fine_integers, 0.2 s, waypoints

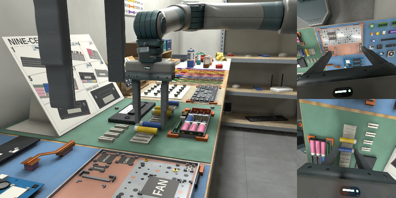R 565 118 32, 0 0 -100, 100 -4 0, 65. L 530 496 214, 0 0 -100, 0 100 0, 128. Base. Camera 376 781 277, 27 -93 -26, -96 -28 -1
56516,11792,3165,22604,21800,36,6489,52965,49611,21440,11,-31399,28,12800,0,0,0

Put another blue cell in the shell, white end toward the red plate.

56275,11686,4809,23259,21098,16,5679,52960,49600,21453,11,-31394,24,12800,-12,-6,0
